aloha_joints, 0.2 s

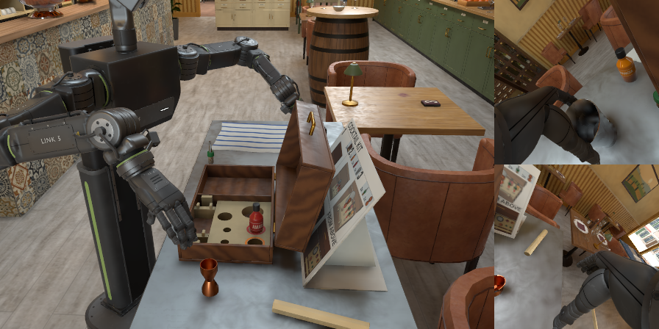R joints 85 70 -72 93 74 -69 24, 574 -394 256, 0 0 -100, 100 0 0, 81, tips 13 -10 103, 18 89 104, 3 90 105, -11 90 102, -24 88 86. L joints 74 88 -91 121 43 -63 77, 452 418 106, 0 0 -100, -87 -48 0, 81, tips 12 10 103, 20 -88 105, 6 -90 106, -8 -34 55, -18 -32 50. Torso joints 731. Base. Camera 1035 -824 694, -50 74 -45, 83 56 -1
[1.289, 1.532, -1.584, 2.106, 0.758, -1.091, 1.341, 1.00, 0.012, 0.010, 0.103, 0.020, -0.088, 0.105, 0.006, -0.090, 0.106, -0.008, -0.034, 0.055, -0.018, -0.032, 0.050, 1.479, 1.219, -1.255, 1.622, 1.299, -1.205, 0.413, 1.00, 0.013, -0.010, 0.103, 0.018, 0.089, 0.104, 0.003, 0.090, 0.105, -0.011, 0.090, 0.102, -0.024, 0.088, 0.086, 0.731, 0.000, 0.000, 0.000]

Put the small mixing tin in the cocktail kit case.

[1.289, 1.532, -1.584, 2.106, 0.758, -1.091, 1.341, 0.88, 0.012, 0.001, 0.104, 0.020, -0.079, 0.105, 0.006, -0.081, 0.105, -0.008, -0.034, 0.055, -0.018, -0.032, 0.050, 1.479, 1.219, -1.255, 1.622, 1.299, -1.205, 0.413, 1.00, 0.013, -0.010, 0.103, 0.018, 0.089, 0.104, 0.003, 0.090, 0.105, -0.011, 0.090, 0.102, -0.024, 0.088, 0.086, 0.731, 0.000, 0.000, 0.000]
